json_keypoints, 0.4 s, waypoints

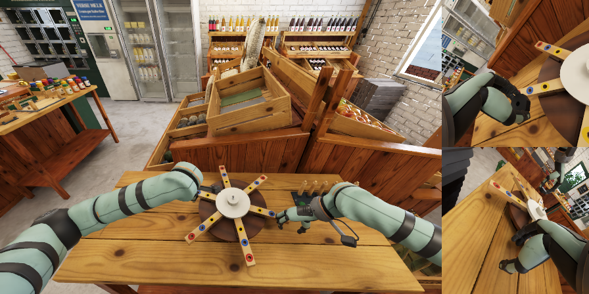R 389 -217 890, 0 0 -100, 31 95 0, 42, tips 13 12 105, 17 67 106, 4 67 105. L 478 102 943, -1 0 -100, -97 -25 1, 31, tips 13 -16 104, 17 -60 105, 3 -60 105. Base. Head 1 32. Camera 134 0 1412, 79 1 -61, 1 -100 0
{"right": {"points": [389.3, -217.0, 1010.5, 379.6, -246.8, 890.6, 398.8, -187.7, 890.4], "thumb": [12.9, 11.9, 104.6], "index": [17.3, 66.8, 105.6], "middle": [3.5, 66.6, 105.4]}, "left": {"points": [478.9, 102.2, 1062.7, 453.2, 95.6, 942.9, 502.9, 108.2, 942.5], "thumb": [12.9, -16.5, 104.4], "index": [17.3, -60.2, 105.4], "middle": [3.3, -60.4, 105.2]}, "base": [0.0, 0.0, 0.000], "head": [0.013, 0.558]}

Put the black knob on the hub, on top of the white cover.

{"right": {"points": [389.2, -217.6, 1010.4, 378.9, -247.2, 890.4, 399.1, -188.0, 890.4], "thumb": [12.2, 12.0, 104.6], "index": [17.2, 66.9, 105.6], "middle": [3.6, 66.0, 105.4]}, "left": {"points": [479.5, -3.7, 1088.3, 462.5, -11.2, 968.3, 495.7, 4.5, 968.3], "thumb": [14.7, -40.8, 97.4], "index": [16.9, -44.9, 101.3], "middle": [3.6, -50.8, 102.1]}, "base": [0.1, 0.2, 0.000]}
